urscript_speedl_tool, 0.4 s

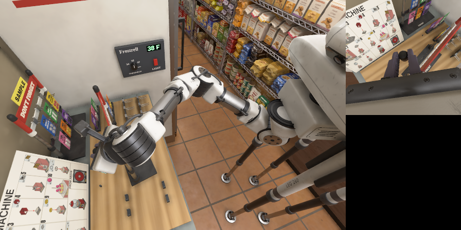R -228 431 211, -67 69 28, 17 -22 96, 20. Base. Camera 1683, -1 78 63, 100 1 0

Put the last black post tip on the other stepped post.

speedl(in_tool([-0.009, 0.073, -0.106, 0.66, 0.06, -0.14]), a=5)
rq_move(255)
set_base([0.000, 0.000, 0.000])
